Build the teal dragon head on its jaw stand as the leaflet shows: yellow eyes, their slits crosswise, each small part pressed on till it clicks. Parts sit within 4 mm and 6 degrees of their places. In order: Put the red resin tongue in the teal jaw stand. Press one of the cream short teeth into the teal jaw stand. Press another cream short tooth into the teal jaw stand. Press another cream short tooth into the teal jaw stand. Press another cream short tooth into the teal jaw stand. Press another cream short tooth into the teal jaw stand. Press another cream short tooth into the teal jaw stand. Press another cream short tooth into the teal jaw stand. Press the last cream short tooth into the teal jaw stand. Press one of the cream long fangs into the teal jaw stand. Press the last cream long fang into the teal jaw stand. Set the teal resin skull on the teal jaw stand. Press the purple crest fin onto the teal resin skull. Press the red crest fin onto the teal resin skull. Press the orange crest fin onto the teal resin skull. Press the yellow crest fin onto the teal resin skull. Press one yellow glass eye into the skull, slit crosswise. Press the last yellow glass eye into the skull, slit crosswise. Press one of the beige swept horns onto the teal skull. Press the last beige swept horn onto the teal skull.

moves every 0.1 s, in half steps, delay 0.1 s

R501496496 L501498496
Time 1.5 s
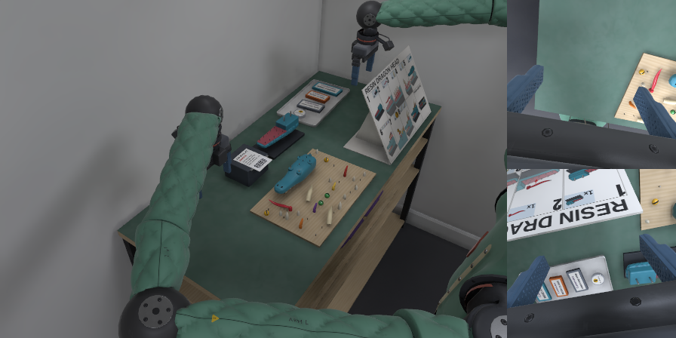C540 R583681585500600500442500419110e703612543 L461687458500600500558500582110e454648332

E507501
L501496498 E526502
R501496498 L501496498 E553504
E583506
E611508
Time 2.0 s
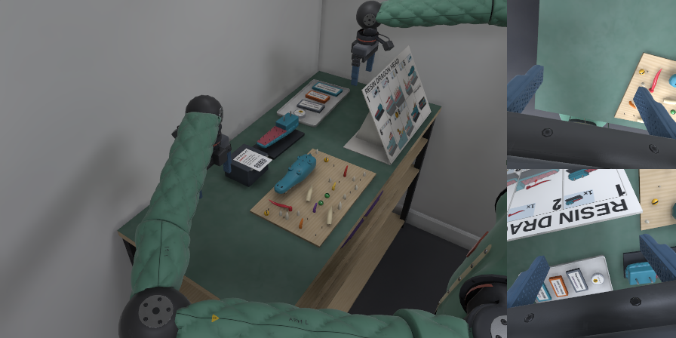C540 R583681585500600500442500419110e702612543 L461687458500600500558500582110e454648332

E634510
E650511
E660512
E662512
E655511
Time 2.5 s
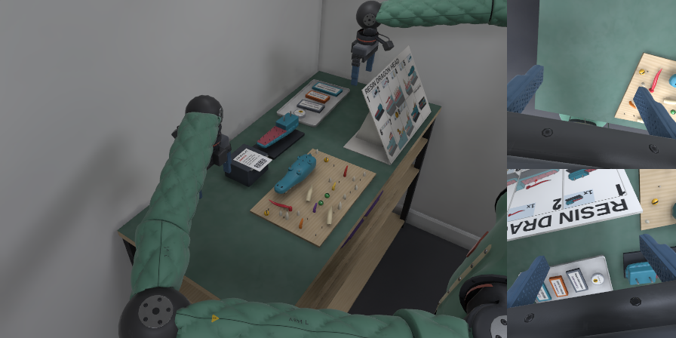C540 R583681585500600500442500419110e702612543 L461687458500600500558500582110e454648332

E640510
E620509
E592507
R502496496 E560504
hold
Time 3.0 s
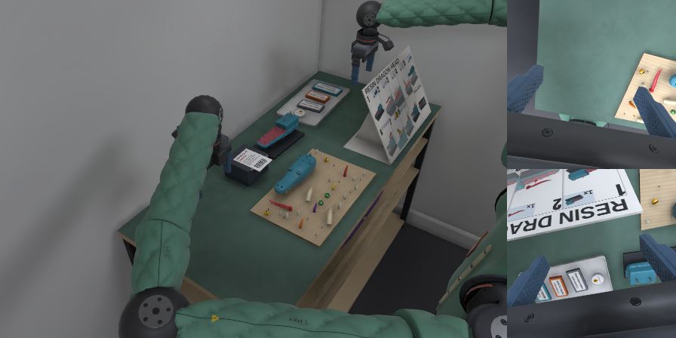C540 R583681585500600500442500419110e702612543 L461687458500600500558500582110e454648332

hold
hold
hold
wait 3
R501494496 L500496497
R501486496e483486504 L500488497e498496512
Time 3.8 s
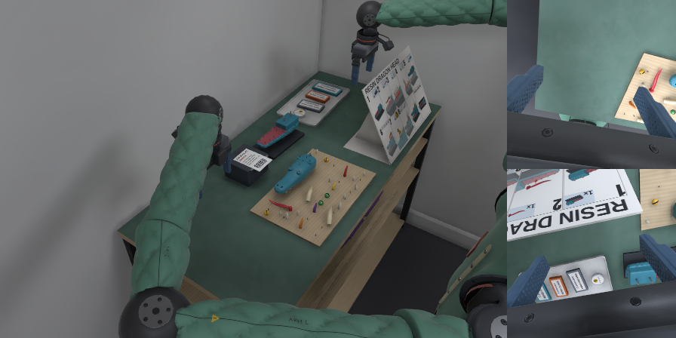C540 R583681585500600500442500419110e703612543 L461687458500600500558500582110e454648332

R501476498e483476504 L503478497e498486512
R501468498e481466505 L503468497e500476510
R501462496e482460503 L501462496e498470512
R501452496e482454503 L500454497e500464513
R503444497e482450503 L500446497e500460513
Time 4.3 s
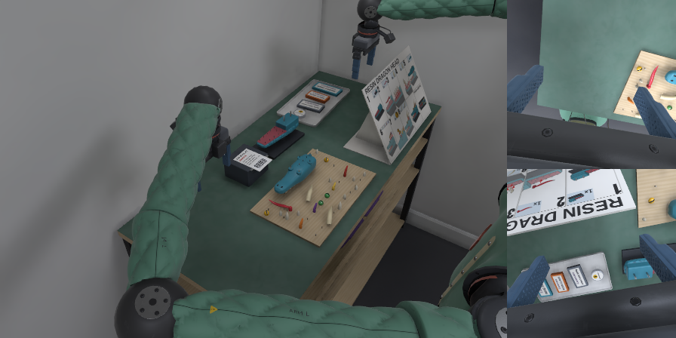C540 R583672585500600500442500419110e703604542 L461678458500600500558500582110e455639332

R503446497e482450503 L500448497e500460513
R501454496e481454505 L501454498e500464513
R500458497e481456505 L501458498e500466513
R501456498e481456505 L500458497e500466513
R503456497e481456505 L501458496e500466510
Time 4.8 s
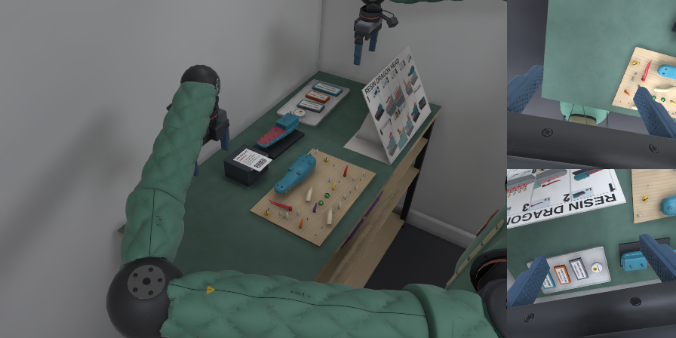C540 R583659585500600500442500419110e703592542 L461666458500600500558500582110e455627332

R501460496e482458506 L501462496e498468512
R501454496e481454505 L501454496e500464513
R503454497e481452505 L501454496e500464513
R503454497e481452505 L501456496e500464513
R500454497e481452505 L501456498e500462513
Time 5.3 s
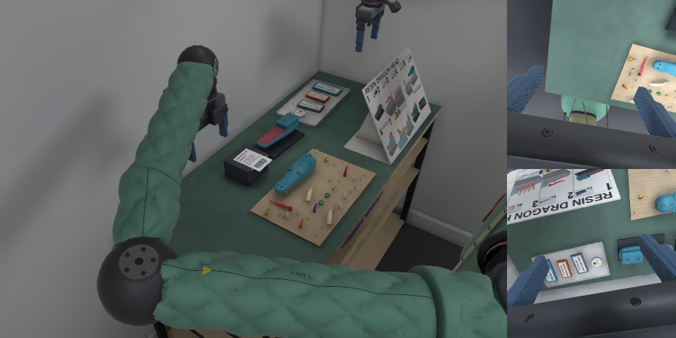C540 R583648585500600500442500419110e703581542 L461655458500600500558500582110e455616332

R500456497e481454505 L501456498e500464513
R503456497e481456505 L500458497e500466513
R503458497e481456505 L501460496e500468513
R501458496e481456505 L501460496e500468513
R501458496e481456505 L501460496e500466513
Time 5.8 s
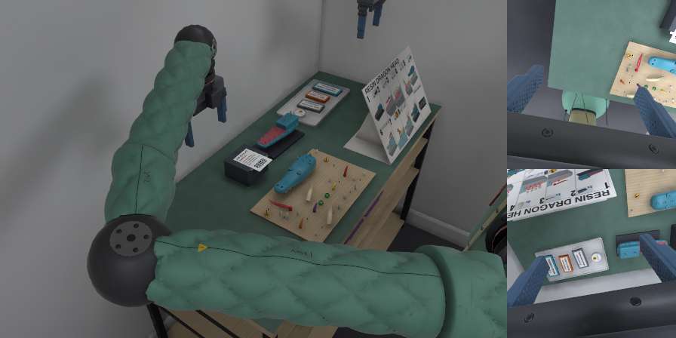C540 R583637585500600500442500419110e703570542 L461644458500600500558500582110e455605332

R501456496e481454505 L500458497e500466513
R501456496e481452505 L501456498e499464514
R501454496e481452505 L503454497e499462514
R503452497e481452505 L501454496e500462513
R503456497e481454505 L501458496e500466513
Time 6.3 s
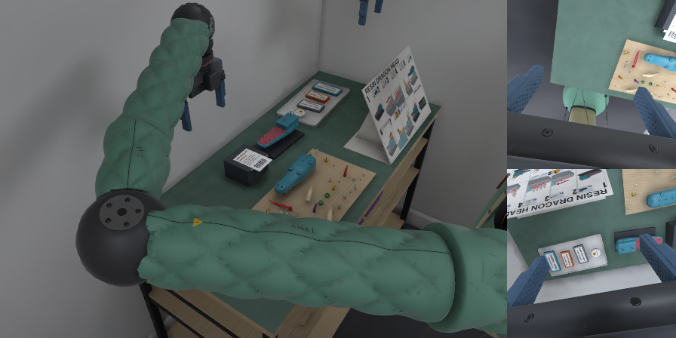C540 R583627585500600500442500419110e703561542 L461633458500600500558500582110e455596332

R501466496e479456506 L501466496e499470514
R501476496e478466508 L500476497e499478514
R501484496e479478506 L500486497e501490514
hold
hold
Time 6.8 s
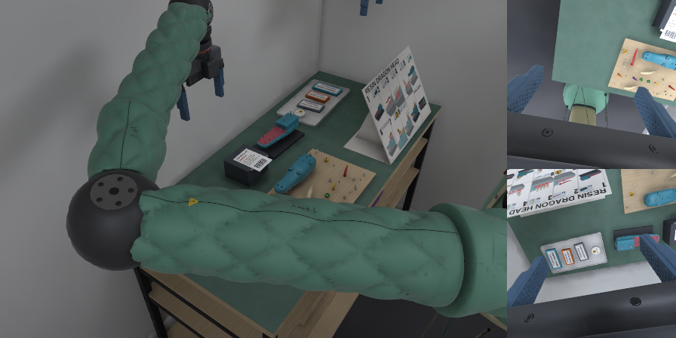C540 R583621585500600500442500419110e703553543 L461627458500600500558500582110e454588332

hold
hold
hold
B500502500
B501509500
B502519500
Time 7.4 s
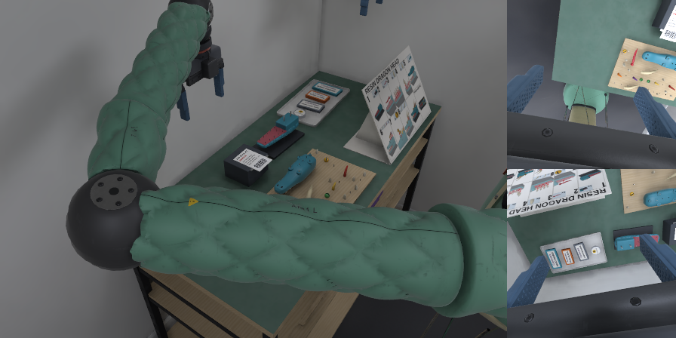C540 R583621585500600500442500419110e703553542 L461627458500600500558500582110e454588332

B503529499
B503538500
B504546500
B505554500
B505559500
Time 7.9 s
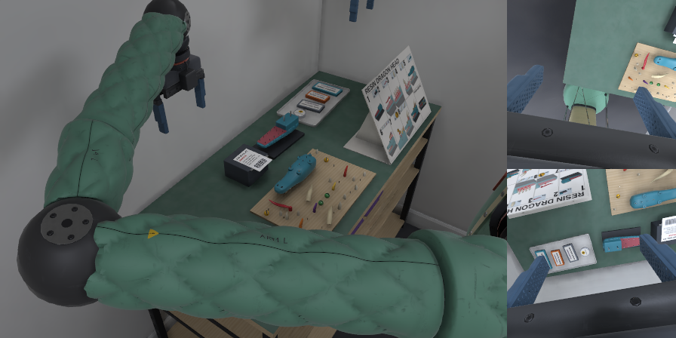C540 R571620571500600500442500419110e691552529 L449627444500600500558500582110e443588317

B505562500
B506564499
B506565500
B505562500
B505559500
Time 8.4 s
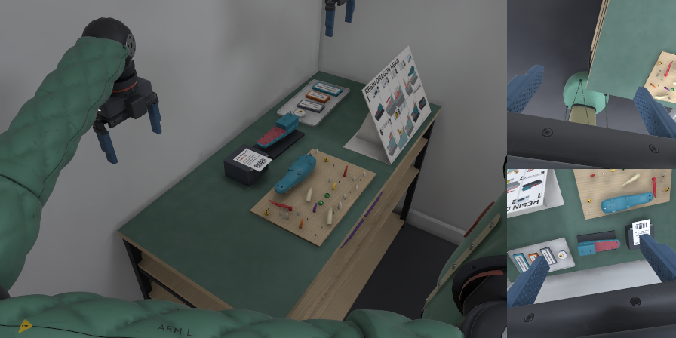C540 R549621545500600500442500419110e670552503 L428627419500600500558500581110e421588293

B505554500
B504550500
B503542500
B503532500
B502522500
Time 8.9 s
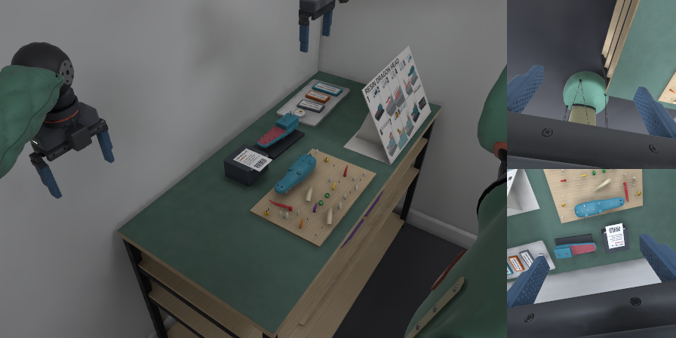C540 R531620523500600500442500419110e652553481 L409627397500600500558500581110e402588272

B501513500
hold
R507500504
R504498501
hold
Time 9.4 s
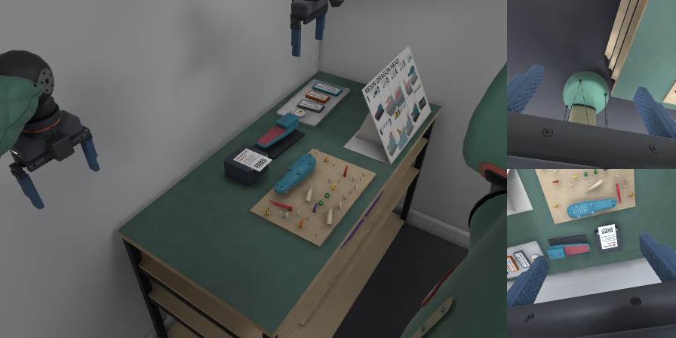C540 R527621519500600500442500419110e647553476 L405627392500600500558500581110e398588266

hold
hold
hold
hold
hold
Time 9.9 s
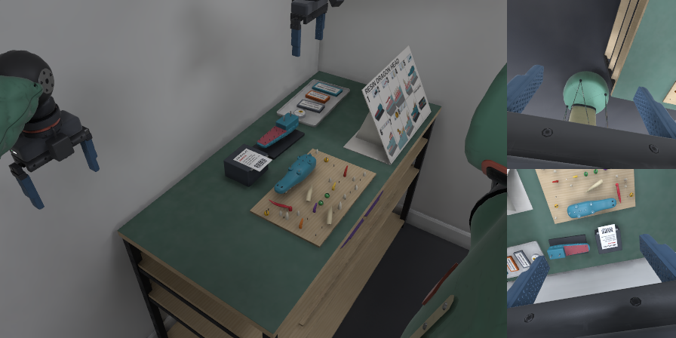C540 R527620518500600500442500419110e647553476 L405627392500600500558500581110e398588266

hold
R501496496 L501498496 E496500
E482499
E459497
E432495
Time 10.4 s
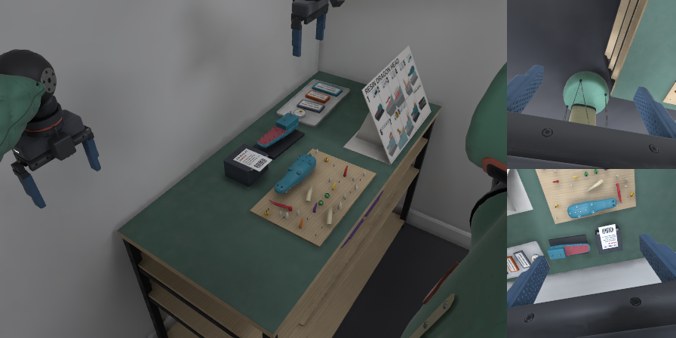C540 R527621519500600500442500419110e647552476 L405627392500600500558500581110e398588266

E405493
E380491
E360490
E344488
E333488
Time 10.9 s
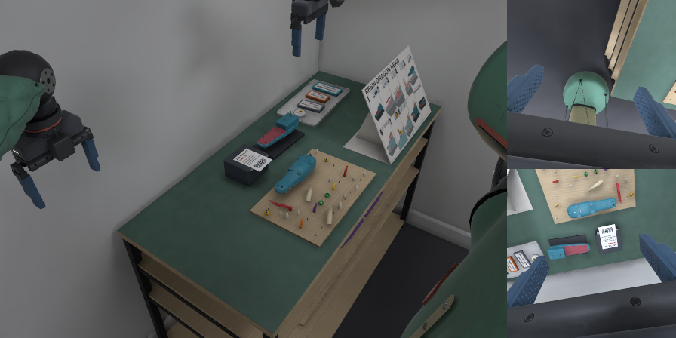C540 R527621519500600500442500419110e647553476 L405627392500600500558500581110e398588266

E328487
E331487
E339488
E352489
E368490
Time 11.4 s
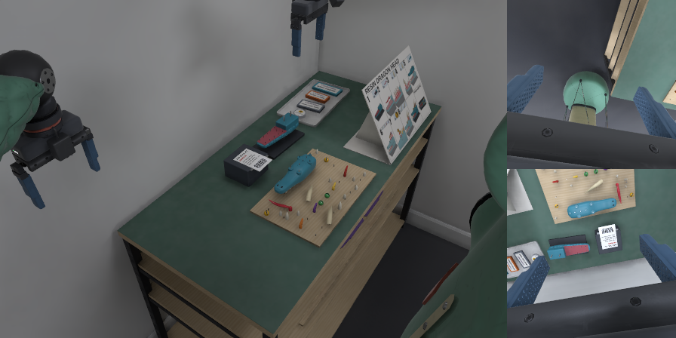C540 R527621519500600500442500419110e647553476 L405627392500600500558500581110e398588266

E389492
E414494
E443496
hold
hold
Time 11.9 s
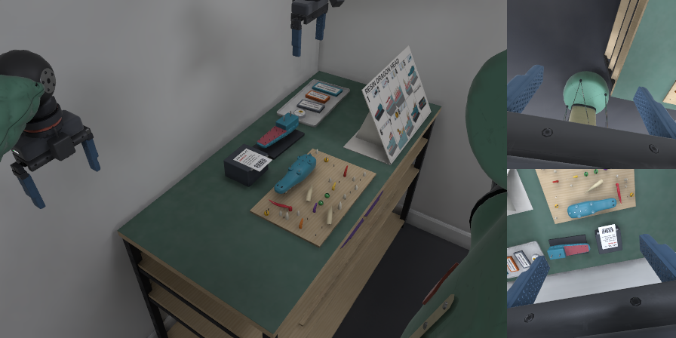C540 R527621519500600500442500419110e647553476 L405627392500600500558500581110e398588266

hold
hold
hold
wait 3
R505496497
R506498499
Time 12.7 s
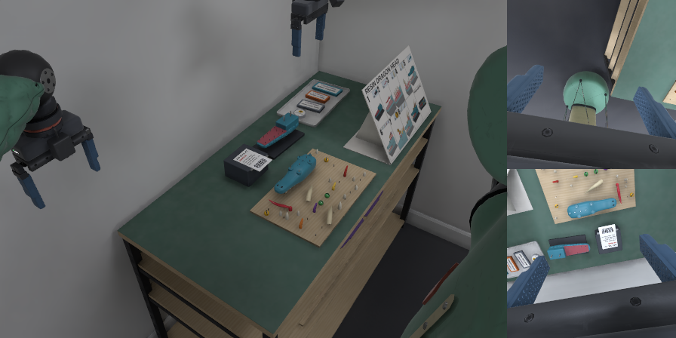C540 R527621519500600500442500419110e647553476 L405627392500600500558500581110e398588266

R510500502500502500500
R516500502
R521502505502504500500e494496501
R525504508e496496499
R527504508500504500500e496500501
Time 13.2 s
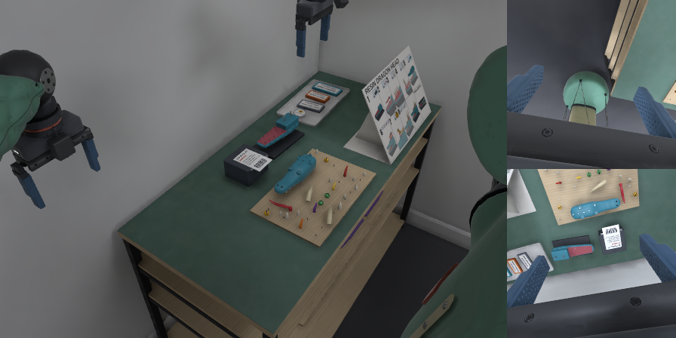C540 R532622521500600500440500420110e651554475 L405627392500600500558500581110e398588266

R531508509500506500500e500506502
R533508509502506500500e504506501
R537512510500506498500e506508501
R539512510500506500500e506508501
R543518513500508500500e510512502
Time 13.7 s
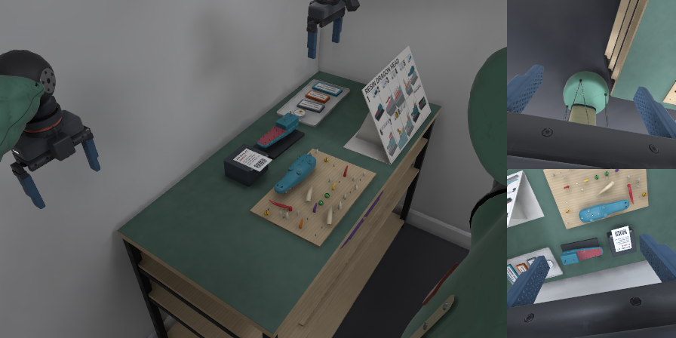C540 R540626524500600500436500423110e656558475 L405627392500600500558500581110e398588266

R545520511500508500500e510514502
R543524509500508500500e510516502
R543526509500508500500e512520502
R543528507500506500500e512520502
R544534505498506500500
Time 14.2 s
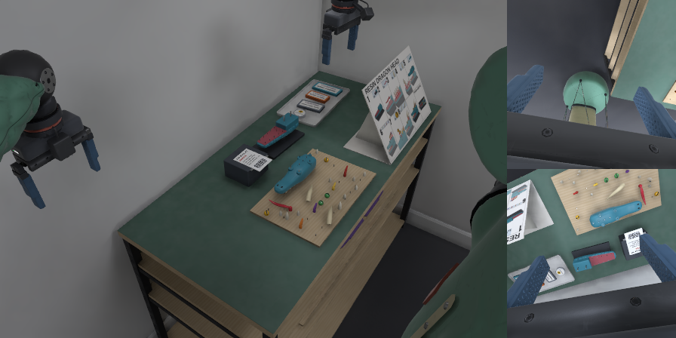C540 R551633528499600500430499428110e665565473 L405627392500600500558500581110e398588266

R540536502498506500500
R538540500498506500500
R537542498498506500500
R533546495498506500500
R528548492496506499500e505542509
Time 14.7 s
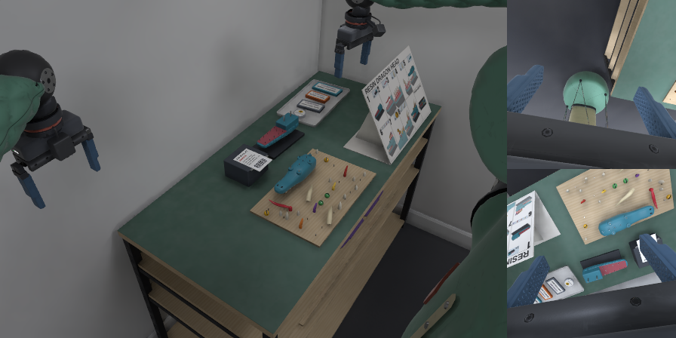C540 R561645529499600497427497432110e673575472 L405627392500600500558500581110e398588266

R522552489e506564513
R516554488498502500500e504572515
R510554485496502499500e501578516
R503554482e499586518
R497554479496500499500e497590518
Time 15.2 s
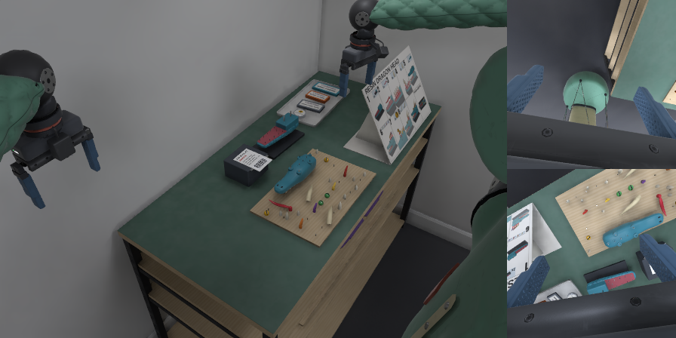C540 R565662527499600494424495435110e677587472 L405627392500600500558500581110e398588266

R492556476496498501500e491592519
R486554475e489594519
R480550473498498500500e485592520
R474550472496496499500e477586521
R472548471498496500500
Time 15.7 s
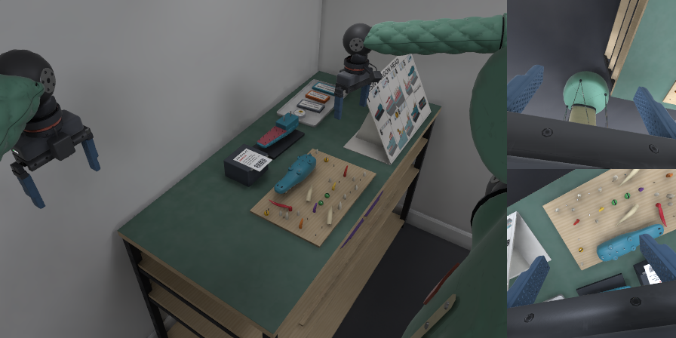C540 R560678521499599490426492434110e676603475 L405627392500600500558500581110e398588266

R468544469498494500500
R465540468498494500500e467570519 Le501504516
R461538468500494500500
R451540462500492502500
R448540459500490500500e450560525
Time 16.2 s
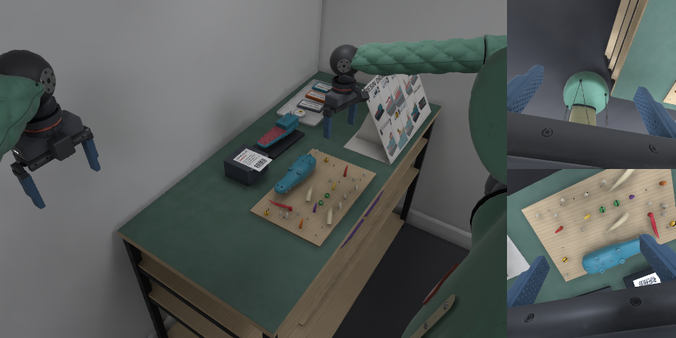C540 R550690513499599488430491429110e670616479 L405627392500600500558500581110e398588266

R453532464500492498500e454550521
R455524467502492500500e454542519
R457522467502492500500e453538519
R459516467502492500500e451536519
R458514469502490500500e451532519
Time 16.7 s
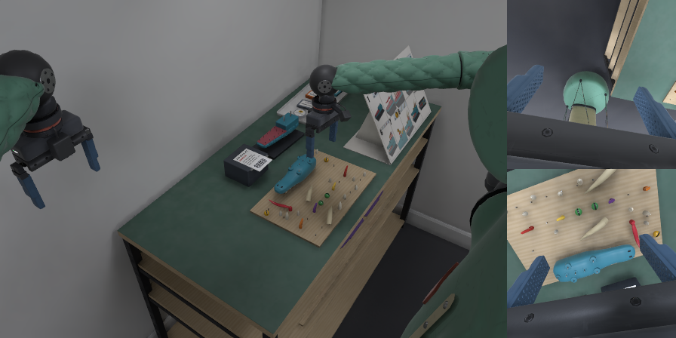C540 R537698505501599489435493424110e660625483 L405627392500600500558500581110e398588266

R458514469502490498500e451528519
R462510472504492499500e451526517
R464508472504492501500e453520515
R466506474502492500500e455514515
R467504477504494499500e455512515
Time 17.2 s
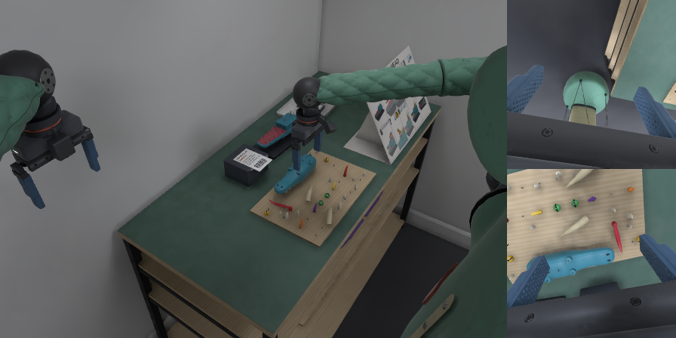C540 R526702497503600492442495419110e650628487 L405627392500600500558500581110e398588266

R471502477504494499500e455514513
R473500478502494500500e458512512
R476500482502494500500e462512510
R478500482504494501500e462508510
R482498485504496499500
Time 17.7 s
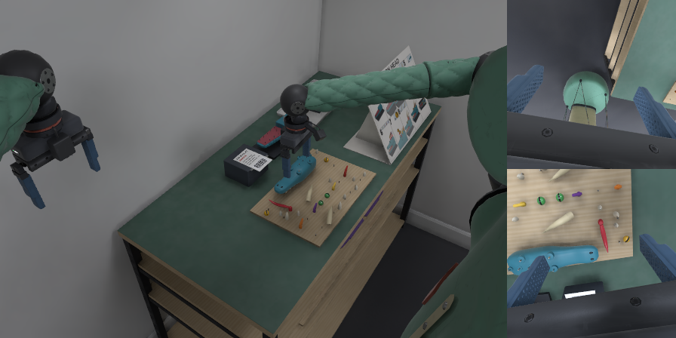C540 R519703493504600495447498415110e643629489 L405627392500600500558500581110e398588266

R484498487502496498500
R488498488502496500500
R491498491e475502506
R493498493502498500500
hold
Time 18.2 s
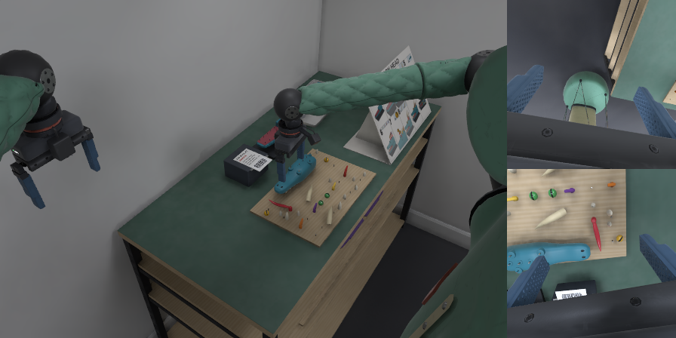C540 R515704491504600498449500414110e639629490 L405627392500600500558500581110e398588266

hold
R501496496
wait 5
R501494494
hold
R501494496
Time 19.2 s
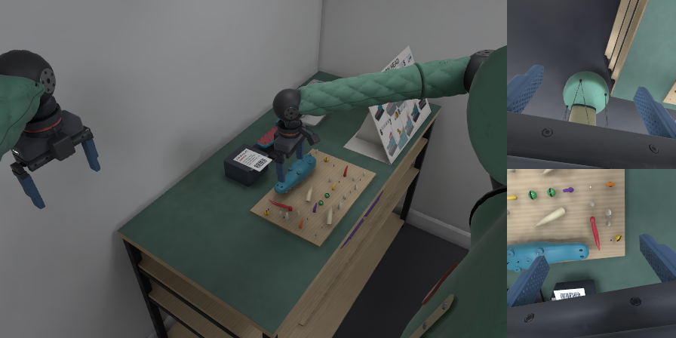C540 R515703490504600498450500414110e639629490 L405627392500600500558500581110e398588266

hold
hold
R498520498500500500460
R498548500500500500460
R498574500500500500460
R498588498502500500460
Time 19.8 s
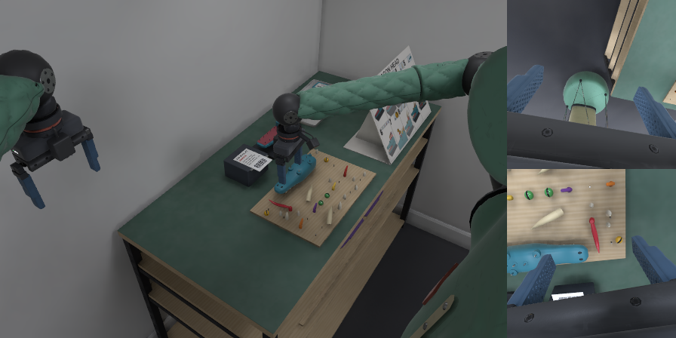C540 R515711490504600497449500414072e637633490 L405627392500600500558500581110e398588266

R501596496502500500460
R500588498500500500477e472536500
R503570496e472530500
R503548496e478526499
R503524496e484518500
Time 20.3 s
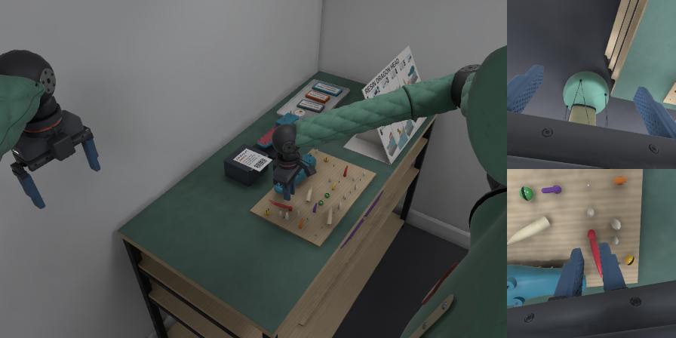C540 R515734490505600497449500414021e633640490 L405627392500600500558500581110e398588266

Re486508502
R500496498
hold
R500500498
R500516498
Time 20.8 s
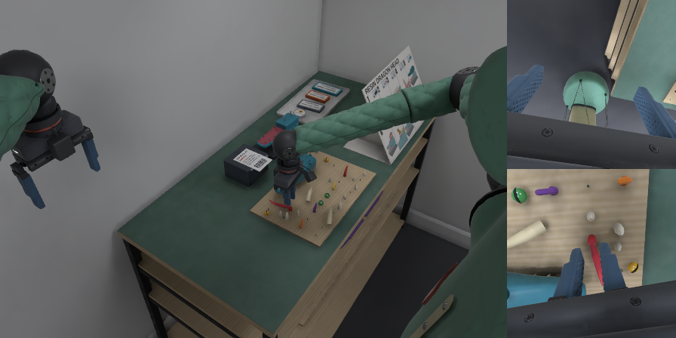C540 R515737490505600497449500414021e633640490 L405627392500600500558500581110e398588266

R501532496
R501536496
R500530498
R501516496
hold
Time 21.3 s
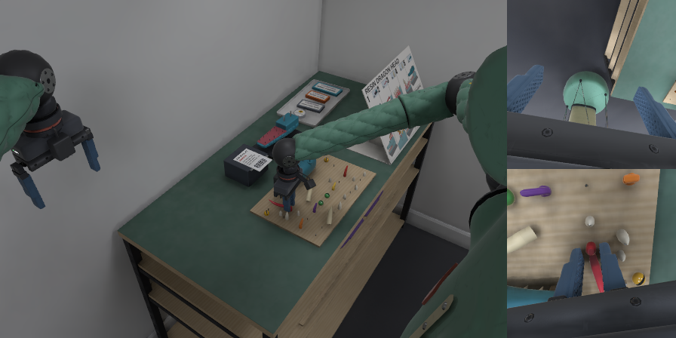C540 R515745490505600497449500414021e631644489 L405627392500600500558500581110e398588266

hold
R502496498
hold
hold
R500496498500502500479
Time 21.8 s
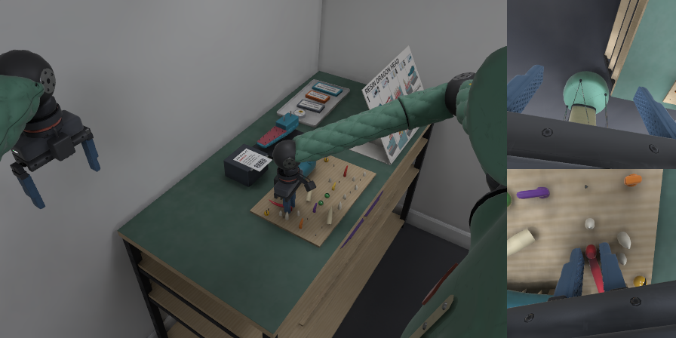C540 R515746490505600497449500414021e631644489 L405627392500600500558500581110e398588266

hold
hold
hold
hold
hold
R500482498
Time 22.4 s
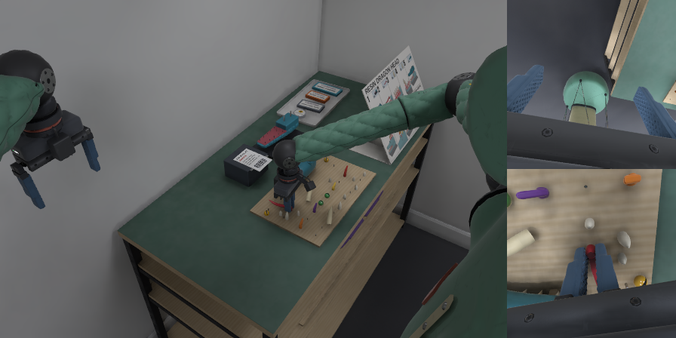C540 R515746490505600497449500414011e631644489 L405627392500600500558500581110e398588266

R500458498
R499432506502492500500
R498410524502482500500
R497412544500472500500
R494424564500466500500
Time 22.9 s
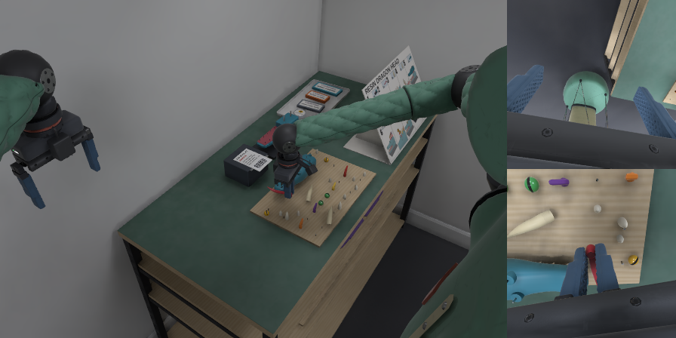C540 R515730494504600499457501410011e634639490 L405627392500600500558500581110e398588266

R492442574500466500500e483484507
R494454580500464502500e476484508
R494468578502464502500
R494474576502464500500
R494476578502464500500
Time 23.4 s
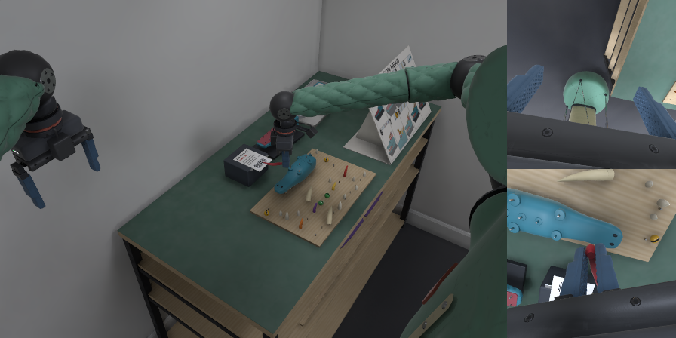C540 R513717517504600499494500400011e632633491 L405627392500600500558500581110e398588266

R494482576502464502500
R494486574502464502500
R493488574502464500500
R492490576502462500500
R494494576500464502500
